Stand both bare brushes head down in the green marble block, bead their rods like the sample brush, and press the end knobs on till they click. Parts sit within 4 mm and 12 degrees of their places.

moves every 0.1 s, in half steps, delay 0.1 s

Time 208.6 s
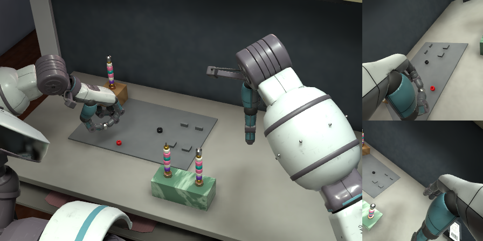C537 R539690501500600499527501596119t521486652i530630654m506630655e580699393 L443744563501600501417501444002t524458633i527426635m509445581e311722531

L575454426e570486534
L575452426e574482532
L576454428e582480531
L575454426e586478530
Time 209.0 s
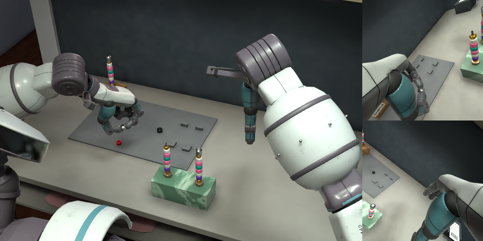C537 R539690501500600499527501596119t521486652i530630654m506630655e580699393 L459734547501600501417501444002t524458633i527426635m509445581e327718537

L575456426e591476527
L575454426e594472524
L576454428e599470520
L574460428e597470514
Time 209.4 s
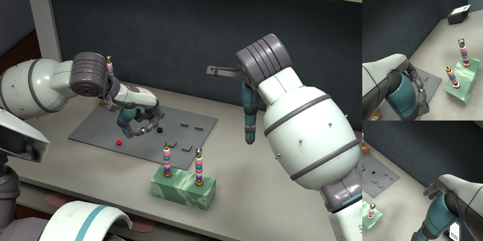C537 R539690501500600499527501596119t521486652i530630654m506630655e580699393 L474725532501600501417501444002t524458633i527426635m509445581e347713542

L570468432
L550482449
L532496467
hold
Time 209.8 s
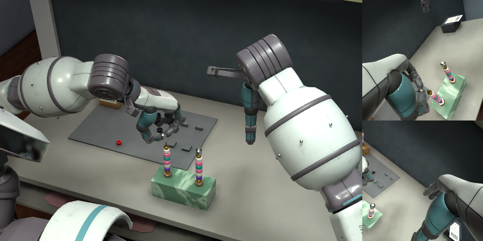C537 R539691501500600499527501596119t521486652i530630654m506630655e580699393 L485721520500600501417501444002t524458633i527426635m509445581e362709543

L503500497
hold
hold
L502506499t500496499i501504499m500500499
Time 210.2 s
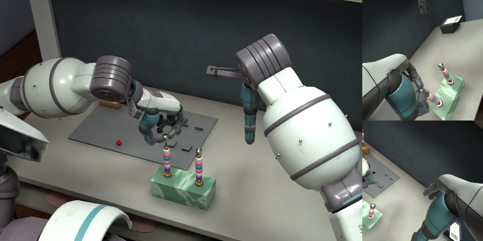C537 R539690501500600499527501596119t521486652i530630654m506630655e580699393 L486721520501600501417501444002t524458633i527426635m509445581e362709543

L503512501t500496498i501505498
L501516502500498500500t500495498m500499498
L498514501
L500512500
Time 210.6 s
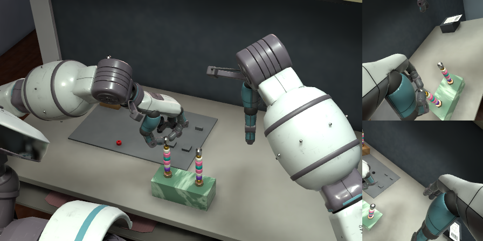C537 R539690501500600499527501596119t521486652i530630654m506630655e580699393 L486723520501600501418501443002t524458633i527427635m509444579e362711543

L500512500
L500510500
L500510500
L500506500
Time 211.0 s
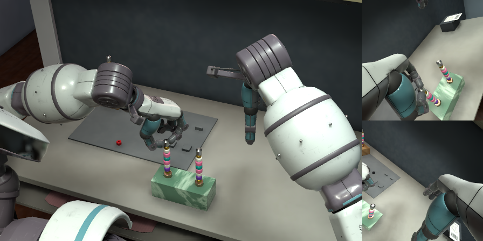C537 R539690501500600499527501596119t521486652i530630654m506630655e580699393 L486725520501600501418501443002t524458633i527427635m509444579e362712542

L500506500
hold
hold
L500500500
L500494500
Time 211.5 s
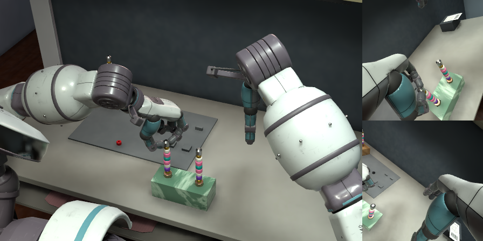C537 R539690501500600499527501596119t521486652i530630654m506630655e580699393 L486726520501600501418501443002t524458633i527427635m509444579e362713542

L500492500
L500490500
hold
hold
